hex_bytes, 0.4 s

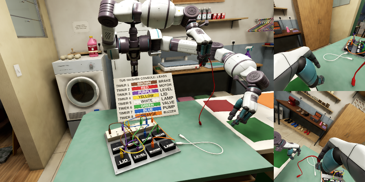R 325 147 768, 4 100 1, 10 0 -99, 0, tips 23 45 154, 25 72 155, 8 56 78. L 475 450 678, -48 87 11, 23 0 97, 18, tips 21 -31 153, 22 -85 155, 9 -54 93. Base. Camera 536, -2 35 94, 100 7 0

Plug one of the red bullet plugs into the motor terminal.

800800800800800800FFF8138007FF8057F47F5800800800800800800800800800D96800800800800800800800800800800800800
